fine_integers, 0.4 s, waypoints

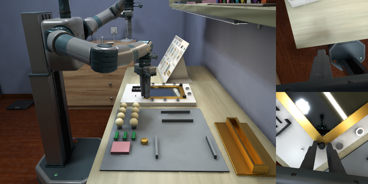R 524 -237 46, 0 0 -100, 66 -75 0, 27. L 403 339 301, 0 0 -100, 0 -100 0, 0. Base. Camera 557 -1406 512, -6 93 -36, 100 5 -3
52364,-23708,4563,29353,11155,-13,2675,40252,33904,30084,31382,54,39,0,0,0,0

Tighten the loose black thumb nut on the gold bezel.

52335,-23627,4554,28042,14133,-18,1076,40256,33876,30136,31388,53,42,20,4,-53,-2
